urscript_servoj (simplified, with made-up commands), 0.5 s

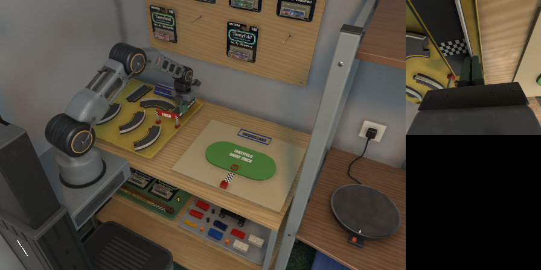R joints 7 56 73 0 51 -7, 617 -66 64, 0 0 -100, 0 -100 0, 2. Torso joints 512. Base. Camera -428 -750 975, 66 37 -65, 49 -87 0
servoj([0.1176, 0.9820, 1.2823, -0.0002, 0.8821, -0.1191])
rq_move(249)
set_torso([0.512])
set_base([0.000, 0.000, 0.0000])

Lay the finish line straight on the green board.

servoj([0.1871, 0.9548, 1.3352, 0.0036, 0.8527, -0.0218])
rq_move(247)
set_base([0.000, 0.000, 0.0004])
